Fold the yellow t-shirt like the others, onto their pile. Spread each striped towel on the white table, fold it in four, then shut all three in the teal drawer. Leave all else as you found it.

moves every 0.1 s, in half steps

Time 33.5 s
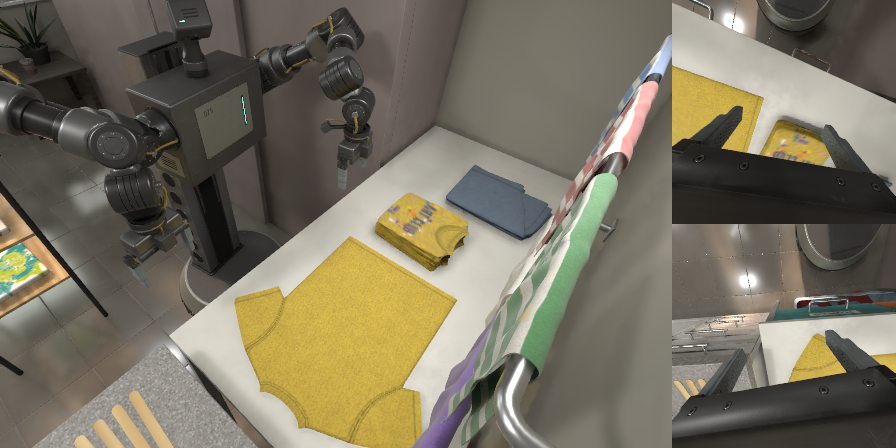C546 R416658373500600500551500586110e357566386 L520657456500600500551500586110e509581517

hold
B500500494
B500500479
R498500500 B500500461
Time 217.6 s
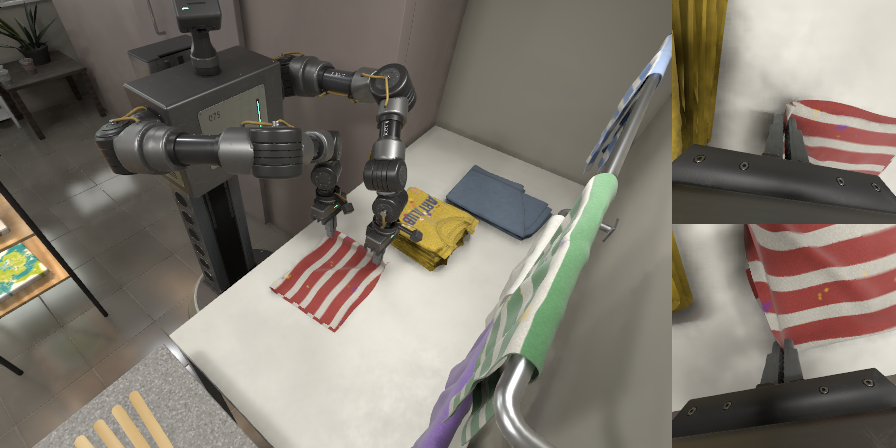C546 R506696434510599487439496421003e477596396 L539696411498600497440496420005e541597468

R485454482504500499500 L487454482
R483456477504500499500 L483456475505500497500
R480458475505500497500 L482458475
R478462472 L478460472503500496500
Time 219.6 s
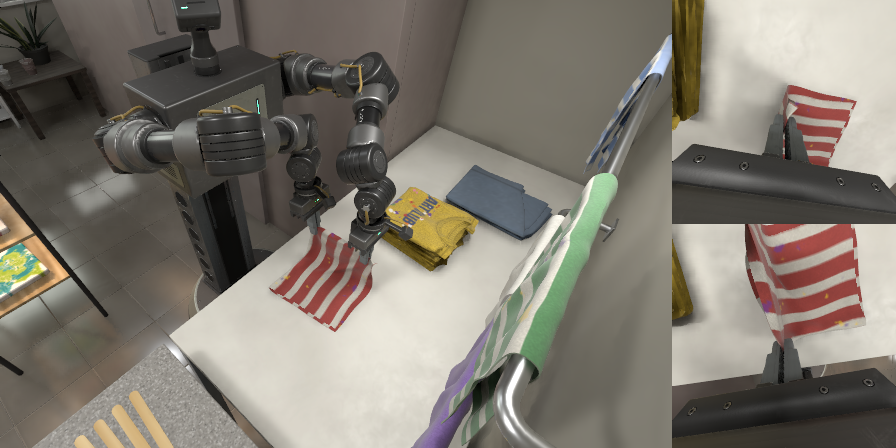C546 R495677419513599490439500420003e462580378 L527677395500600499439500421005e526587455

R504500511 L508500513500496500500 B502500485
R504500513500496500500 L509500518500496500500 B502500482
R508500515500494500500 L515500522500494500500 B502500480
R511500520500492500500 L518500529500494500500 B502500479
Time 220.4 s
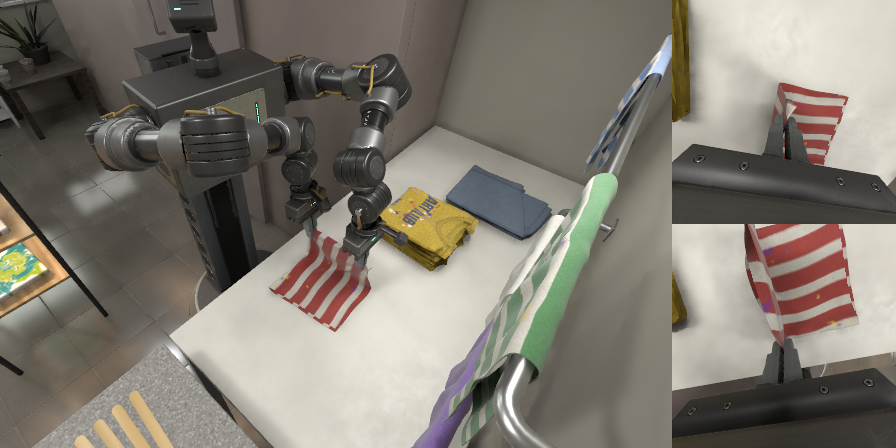C546 R492677416512599490437500422003e455581378 L524677392500600499436499423005e534585450

R516500527500492500500 L523500534502492500500 B502500483
R515498524502492500500 L523500534500492500500 B502500485
R515498522502492500500 L520500529500492500500 B501500489
R513500518500494500500 L518500525500494500500 B500500493
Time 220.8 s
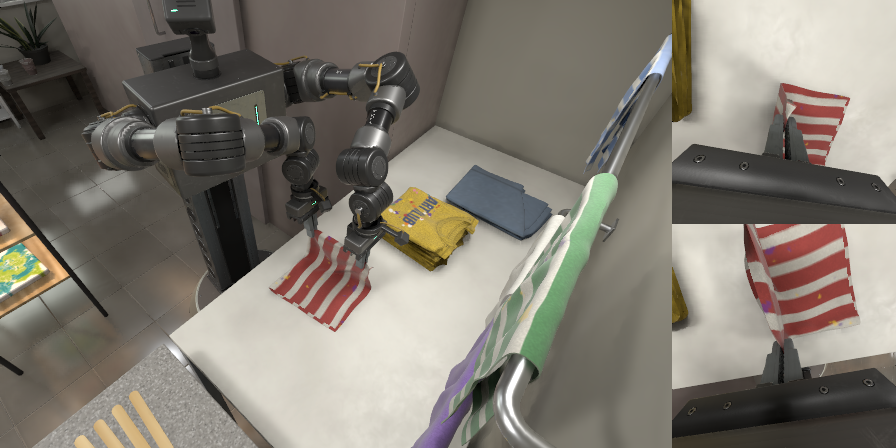C546 R493677417512599491438500422003e454581379 L525677393500600500437500422005e538584450

R510500516500496500500 L515498520500496500500 B500500497
R508498511500496500500 L514498516500496500500
R507500507 L510500512
R505500505500498500500 L507502507
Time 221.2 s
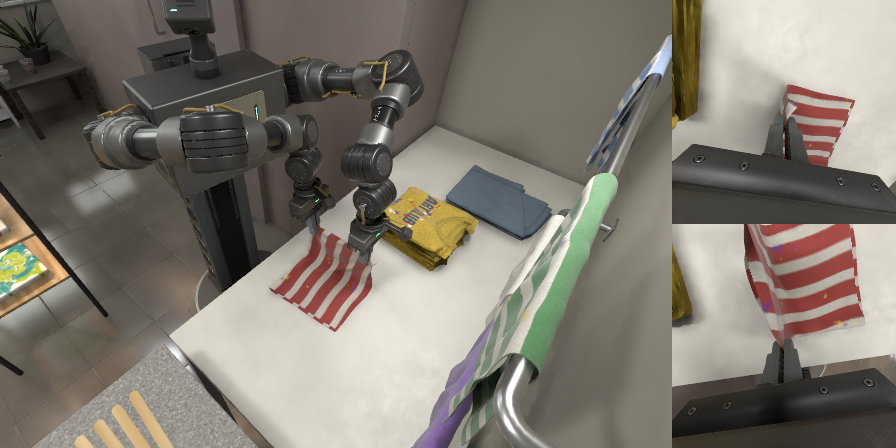C546 R495677419512599491439500420003e454582381 L527677395500600500439500421005e540584452

R501500504 L503500505500498500500
hold
hold
L500500500
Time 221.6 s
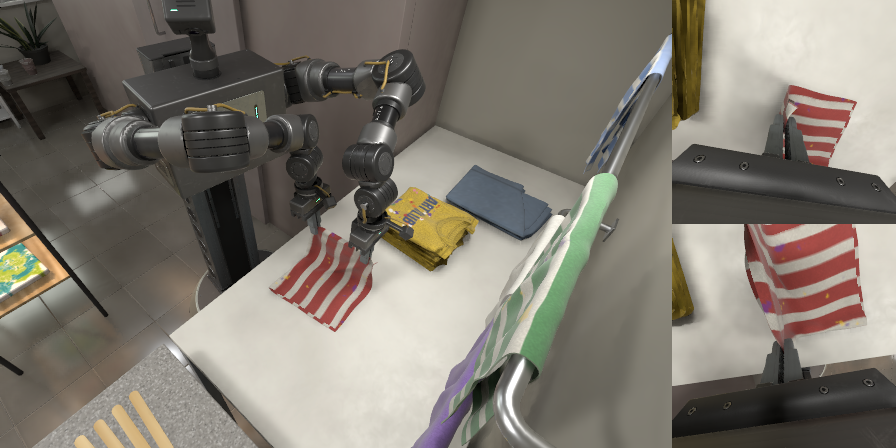C546 R495677420512599491440500420003e455582381 L528677396500600500440500420005e541584452

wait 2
R493494493 L495496493
R488488486 L488492486
R480486475 L482490475
R473488468 L476494468
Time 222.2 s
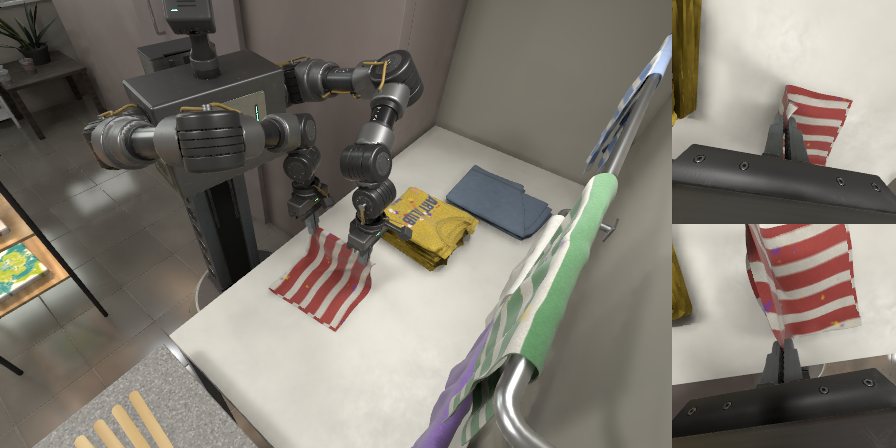C546 R493675417513599491440500420003e453580379 L526676394500600500440499420005e539583450

R471498465 L475504466
R473510468 L475514466
R474524470 L476524468
R474532470 L476530470
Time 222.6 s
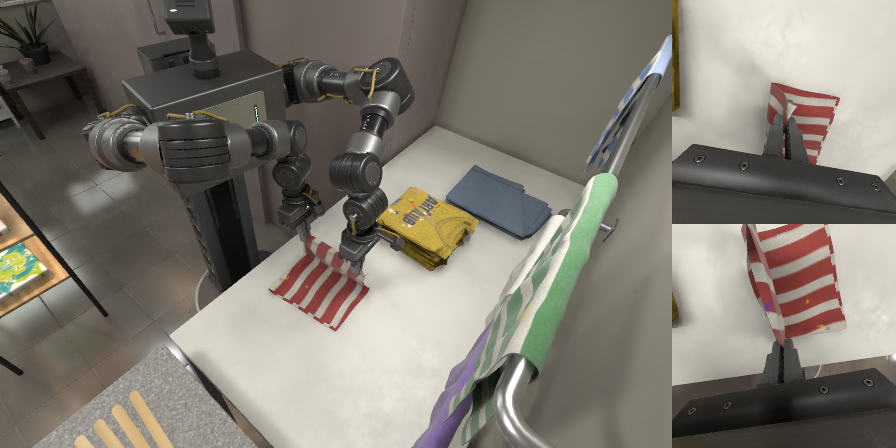C546 R488677411513599491440500420003e448581372 L521678387500600500440500420005e533586444

R474534470 L476534470
R474534470 L478534470
R476534472 L480532473500500498500
R478534474 L480532475
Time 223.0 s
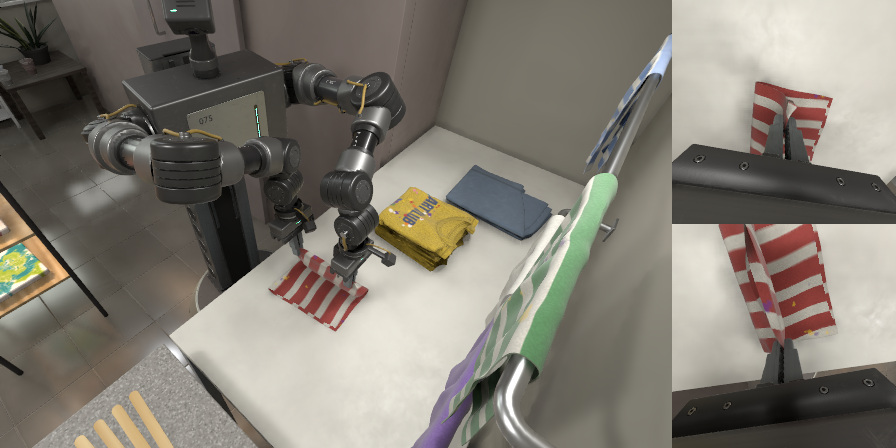C546 R483684405513599491440500420003e445586366 L517685381500600500440500420005e528592438

R478534474 L480532475
R478534472 L480534473
R476534472 L480532473
R476534472e483520477 L480532473
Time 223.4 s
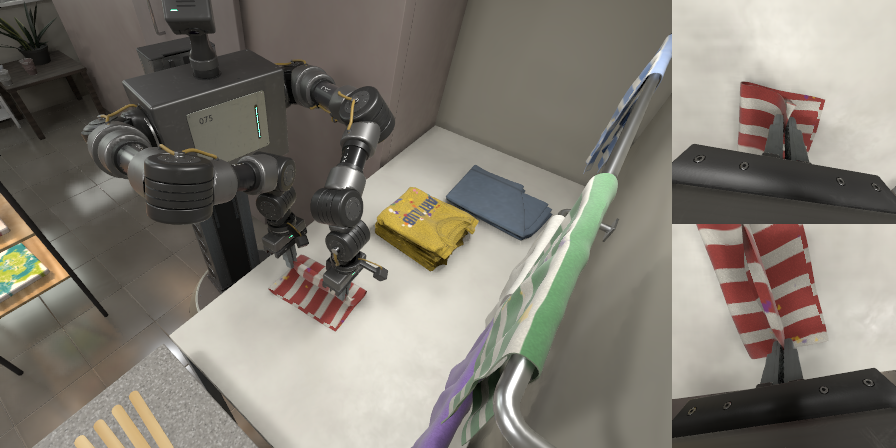C546 R479690399512599491440500420003e442592361 L513691376500600500440500420005e522598433

R476534472 L482532473
R478532474 L482530475
R481526479 L485524478
R486520484 L489518482
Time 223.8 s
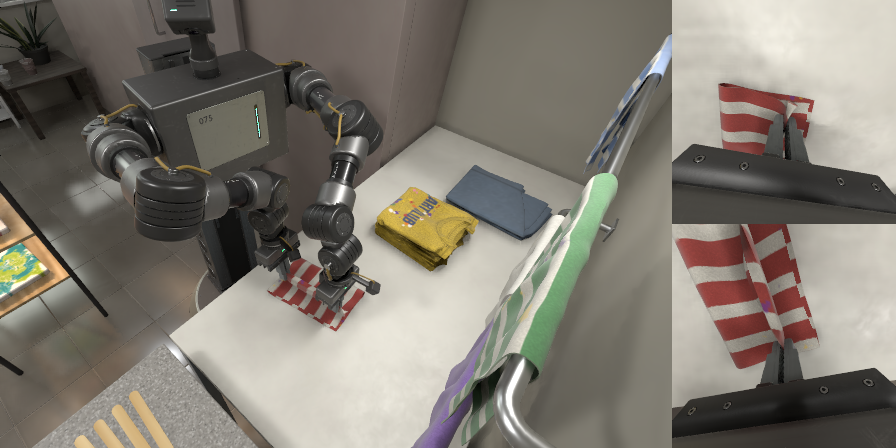C546 R475696394513599491440500420003e439596357 L509697371500600500440500420005e516603429

R491512491
hold
hold
hold
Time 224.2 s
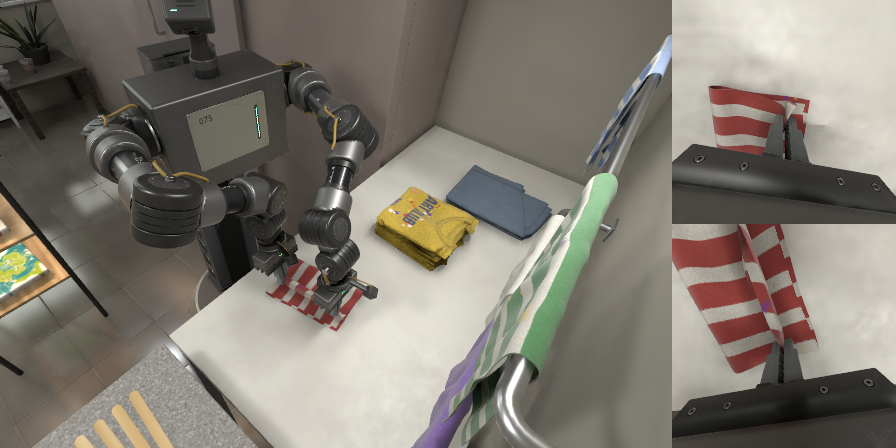C546 R474698393513599491440500420003e438597355 L508698370500600500440500420005e514605428

R497504495500496500500 L498504498500496500500
R491508491500492500500 L495510493500492500500
R490508486500488500500 L495510493500488500500
R492506489500488500500 L497506493500486500500
